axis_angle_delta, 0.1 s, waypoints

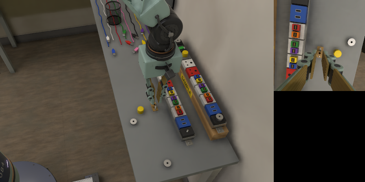R 749 66 70, 1 0 -100, -100 0 -1, 16. Base. Camera 532 -459 817, 16 60 -78, 97 -25 1

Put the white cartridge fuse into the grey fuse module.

position: 0.1 0.1 0.0; rotation: -0.38 0.92 -0.04 0.5
base: 0.0 0.0 0.0
